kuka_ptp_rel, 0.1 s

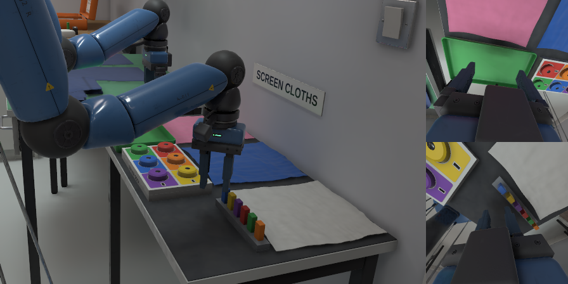R joints -16 10 97 0 -107 -42, 478 -102 79, -1 1 -100, 84 -54 -1, 34. L joints 25 18 95 0 -113 -25, 492 407 130, 0 0 -100, 0 -100 0, 94. Torso joints 670. Base. Camera 127 -882 472, 38 86 -34, 92 -38 7

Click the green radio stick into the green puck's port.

R: PTP_REL {A1 1.60, A2 0.25, A3 -0.26, A4 0.07, A5 0.21, A6 -5.57}
R: GRIP(32.6)
